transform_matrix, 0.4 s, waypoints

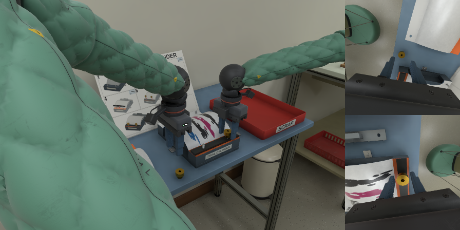R 664 -268 79, 0 1 -100, -100 -8 0, 41. L 661 -28 128, -1 0 -100, 100 -8 -1, 41. Base. Camera 150 355 597, 70 -52 -49, -60 -80 -2
right matrix: 0.081 -0.997 -0.004 0.664 -0.997 -0.081 0.006 -0.268 -0.007 0.004 -1.000 0.079; gripper: 0.041
left matrix: 0.082 0.997 -0.005 0.661 0.997 -0.082 0.001 -0.028 0.001 -0.005 -1.000 0.128; gripper: 0.041
base: 0.000 0.000 0.000

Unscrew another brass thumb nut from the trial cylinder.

right matrix: -0.164 -0.986 -0.010 0.663 -0.986 0.164 0.005 -0.268 -0.003 0.010 -1.000 0.078; gripper: 0.015
left matrix: 0.083 0.997 -0.004 0.661 0.997 -0.083 0.001 -0.028 0.000 -0.004 -1.000 0.128
